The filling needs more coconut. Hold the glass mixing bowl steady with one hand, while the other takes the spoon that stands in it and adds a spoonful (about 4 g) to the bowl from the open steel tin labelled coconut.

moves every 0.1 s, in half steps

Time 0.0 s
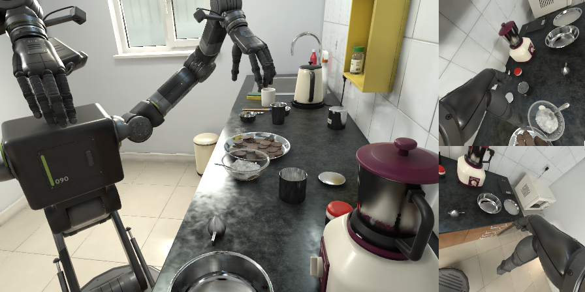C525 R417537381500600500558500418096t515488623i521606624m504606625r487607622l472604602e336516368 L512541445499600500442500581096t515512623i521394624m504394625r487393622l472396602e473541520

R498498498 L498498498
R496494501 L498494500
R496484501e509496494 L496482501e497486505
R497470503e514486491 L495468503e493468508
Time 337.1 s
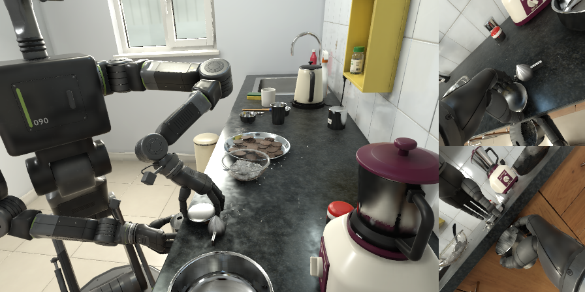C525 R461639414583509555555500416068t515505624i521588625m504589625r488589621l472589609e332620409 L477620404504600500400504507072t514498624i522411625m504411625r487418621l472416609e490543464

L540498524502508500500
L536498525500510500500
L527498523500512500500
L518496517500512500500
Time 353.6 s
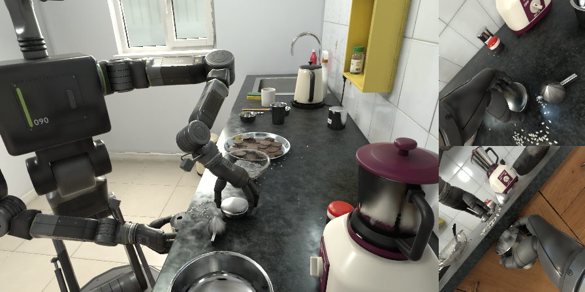C525 R461639414583509555555500416068t515506624i521588625m504589625r488589621l472589609e332620409 L499619407501600499403501526072t514498624i522411625m504411625r487418621l472416609e492539484

hold
hold
hold
L475498506500498498500
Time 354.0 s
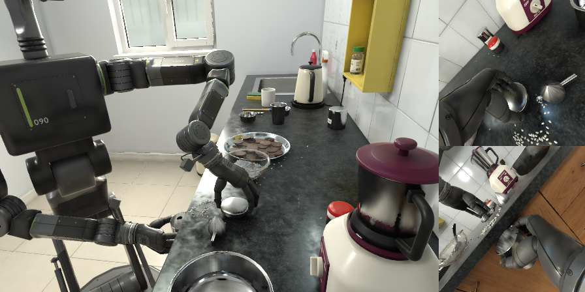C525 R461639414583509555555500416068t515506624i521588625m504589625r488589621l472589609e332620409 L499619407501600499403501526072t514498624i522411625m504411625r487418621l472416609e492539484

L449498511500496498500
L429498513500494498500
L420498518500492498500e498502474
L422498529498490500500
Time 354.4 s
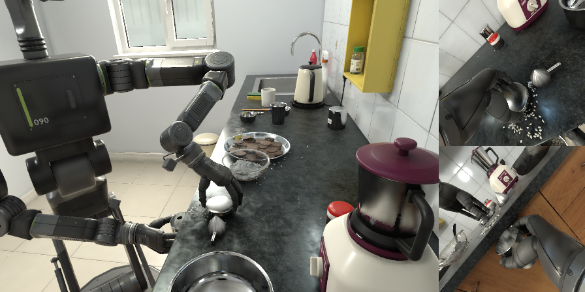C525 R461639414583509555555500416068t515506624i521588625m504589625r488589621l472589609e332620409 L486619409503600499402503522072t514498624i522411625m504411625r487418621l472416609e492540480

L436498545498490500500
L459498554
L477500554500496500500
L490506531
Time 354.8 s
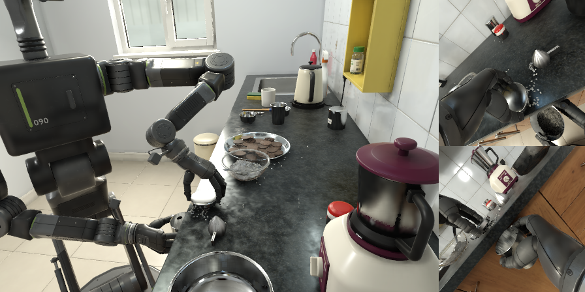C525 R461639414583509555555500416068t515506624i521588625m504589625r488589621l472589609e332620409 L476619420503600498401503517072t514498624i522411625m504411625r487418621l472416609e492541484

L495512505
L500508490
Rt499522499m500494499 L500502484
L502498473500502500500
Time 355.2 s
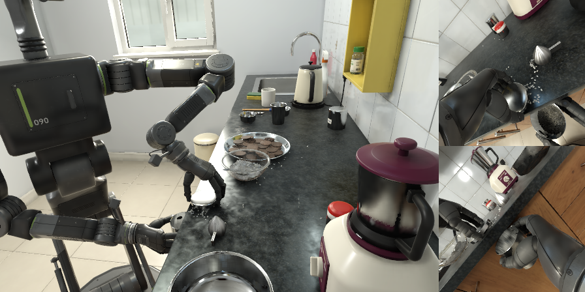C525 R461639414583509555555500416068t515506624i521588625m504589625r488589621l472589609e332620409 L476620419503600498401503517072t514498624i522411625m504411625r487418621l472416609e492542483

L504498464
L505498458500506500500
L503498458500508500500
Rt502523498i500489500r500496500 L502498465500508500500
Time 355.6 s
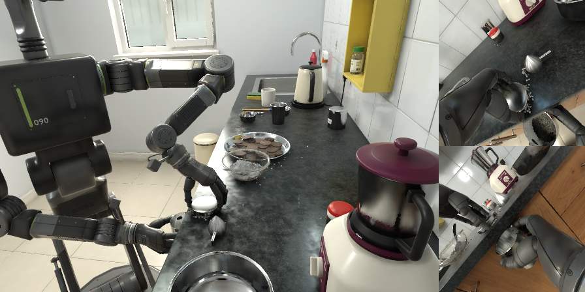C525 R461639414583509555555500416068t514505624i521588625m504589625r488590621l472589609e332620409 L478620412502600498402503519072t514498624i522411625m504411625r487418621l472416609e492542478

L501498475500508500500
L500492490500508500500
L498486502
L498488509502502502500
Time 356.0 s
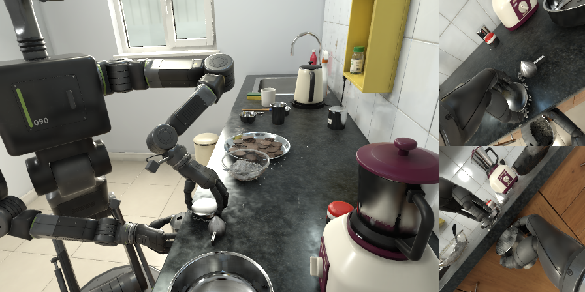C525 R461639414583509555555500416068t515506624i521588625m504589625r488589621l472589609e332620409 L478620408502600498403502525072t514498624i522411625m504411625r487418621l472416609e492541477

L496494509505500505500
L493504508
L491510504
L488508501
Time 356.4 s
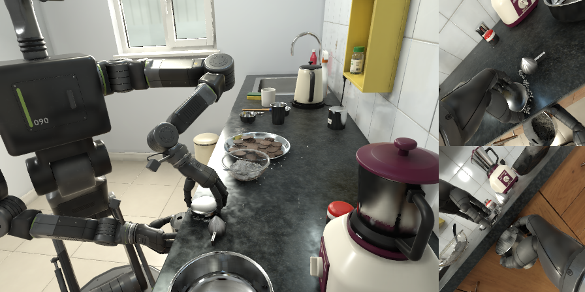C525 R461639414583509555555500416068t515506624i521588625m504589625r488589621l472589609e332620409 L477620410500600500403500525072t514498624i522411625m504411625r487418621l472416609e492541478

L482502502e500496492
L472500504
L461500507
L457500507
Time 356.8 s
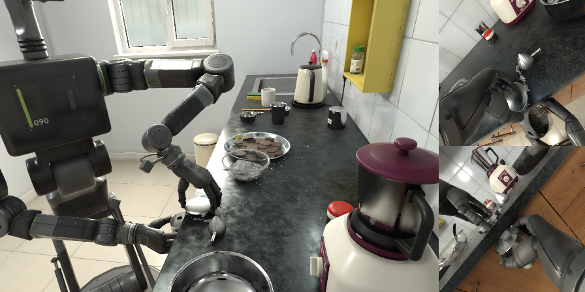C525 R461639414583509555555500416068t515506624i521588625m504589625r488589621l472589609e332620409 L472620411500600500403500525072t514498624i522411625m504411625r487418621l472416609e492541475

L457498507
L456498506
L454500506
L457500507
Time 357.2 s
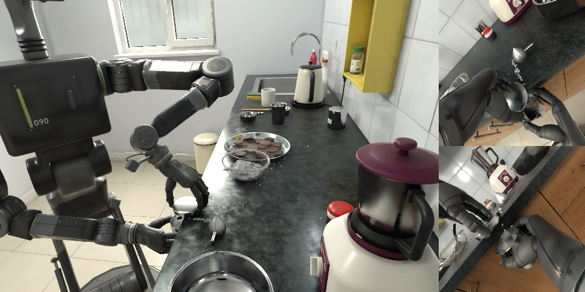C525 R461639414583509555555500416068t515506624i521588625m504589625r488589621l472589609e332620409 L463620412500600500403500525072t514498624i522411625m504411625r487418621l472416609e491543469

L459498507
L462498506
L472498504
L485492499
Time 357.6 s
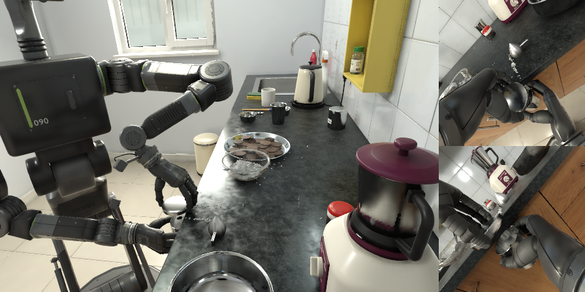C525 R461639414583509555555500416068t515506624i521588625m504589625r488589621l472589609e332620409 L456620414500600500403500525072t514498624i522411625m504411625r487418621l472416609e490545465

L503486495500498500500
L524488489500494500500
L539494481502492498500
L552498474502490498500
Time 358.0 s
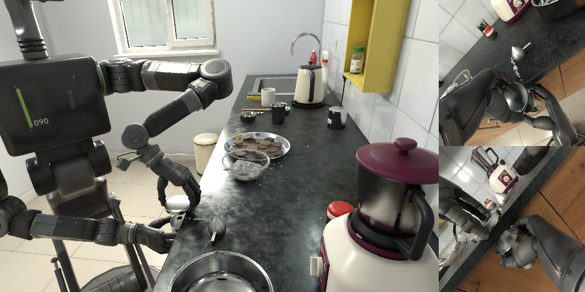C525 R461639414583509555555500416068t515506624i521588625m504589625r488589621l472589609e332620409 L460619412500600501402500522072t514498624i522411625m504411625r487418621l472416609e490544466

L559498471502488498500
L563498472502488498500
L563496472501488496500
L555496472499490496500
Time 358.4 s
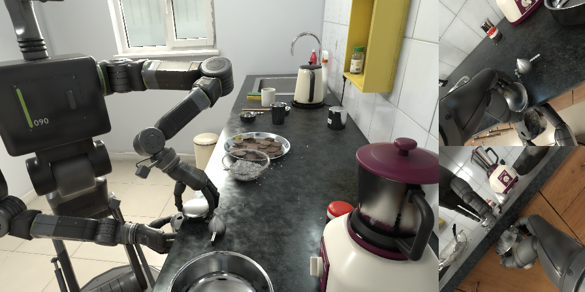C525 R461639414583509555555500416068t515506624i521588625m504589625r488589621l472589609e332620409 L474619406502600502401501513072t514498624i522411625m504411625r487418621l472416609e490542467

L543496474499492496500
L525498484
hold
hold
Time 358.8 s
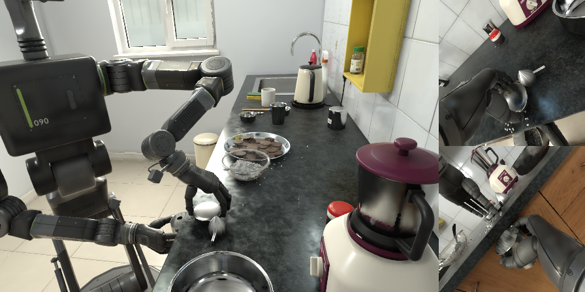C525 R461639413583509555555500416068t515506624i521588625m504589625r488589621l472589609e332620409 L480619402503600502401503510072t514498624i522411625m504411625r487418621l472416609e490542467

hold
hold
hold
hold
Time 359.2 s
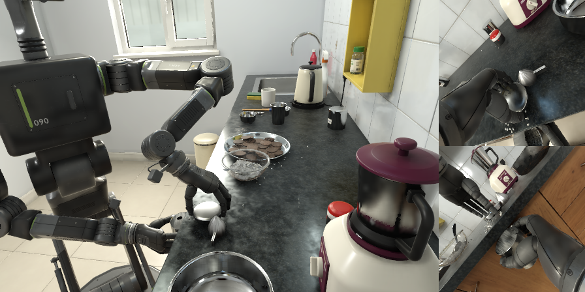C525 R461639414583509555555500416068t515506624i521588625m504589625r488589621l472589609e332620409 L480619402503600502401503510072t514498624i522411625m504411625r487418621l472416609e490542467

L498504502
Rt502522499i500488500 L499510506
L500508508500504502500
L503500512500508502500
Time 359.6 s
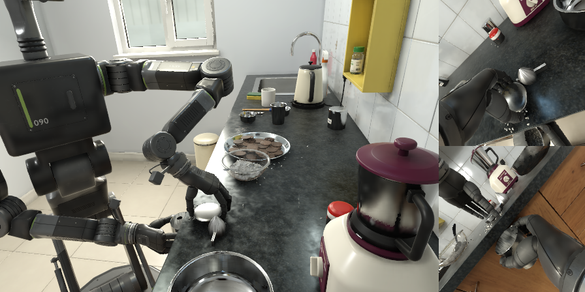C525 R461639413583509555555500416068t515506624i521588625m504589625r488589621l472589609e332620409 L480620403503600502401503510072t514498624i522411625m504411625r487418621l472416609e491543468

L511498522500514500500
L520498535500516500500
L518498535500516500500
L510498526500516500500e506486544
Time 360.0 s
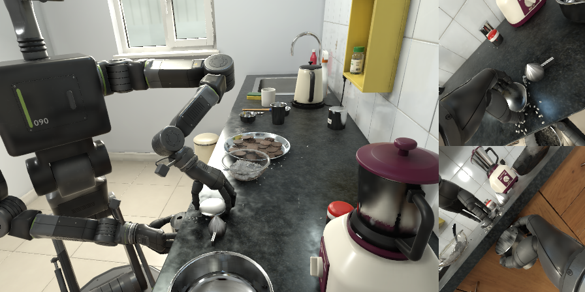C525 R461639414583509555555500416068t516505624i521588625m504589625r488589621l472589609e332620409 L483620409502600502402502520072t514498624i522411625m504411625r487418621l472416609e492542478

L501492512500514500500e502490526
L488486503500512500500e501490514
L466490495499510504500
L454494494497510507500
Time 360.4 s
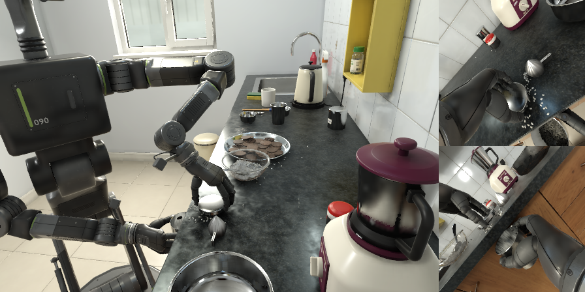C525 R461639414583509555555500416068t516505624i521588625m504589625r488589621l472589609e332620409 L481619411501600501405501530072t514498624i522411625m504411625r487418621l472416609e492540481

L462502496
L479510498500504502500
L484508501500502500500
L480502502
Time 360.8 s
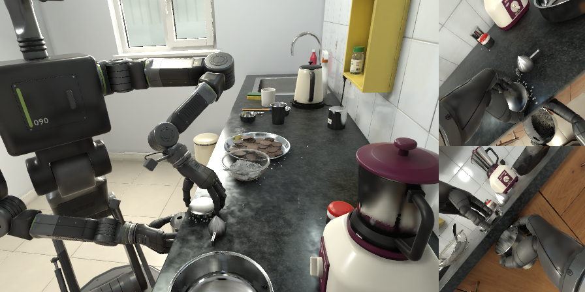C525 R461639414583509555555500416068t516505624i521588625m504589625r488589621l472589609e332620409 L476620410499600500406499533072t514498624i522411625m504411625r487418621l472416609e492541479

L466498505
Rt500522498 L454498506
L446498508
L446498508
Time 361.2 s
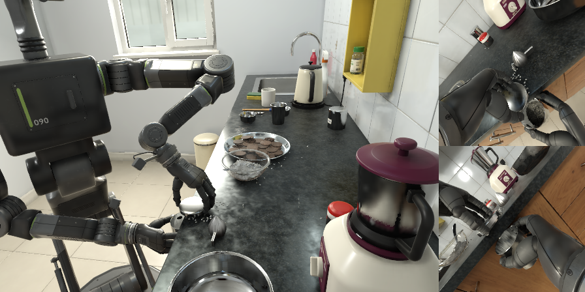C525 R461639414583509555555500416068t516506624i521588625m504589625r488589621l472589609e332620409 L467620412500600500406500533072t514498624i522411625m504411625r487418621l472416609e492542475

L446500508
L448500507
L455498508
L464496506
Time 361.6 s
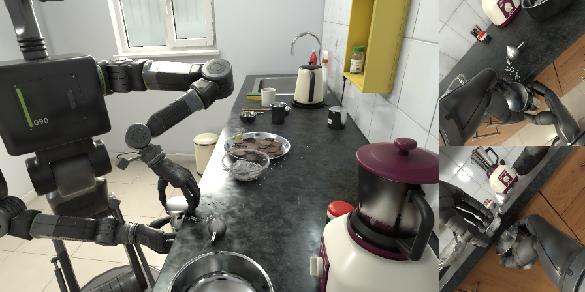C525 R461639414583509555555500416068t515505624i521588625m504589625r488589621l472589609e332620409 L457620414500600500406500533072t514498624i522411625m504411625r487418621l472416609e490545468

L484492501
L504486499
L532488495
L553494490
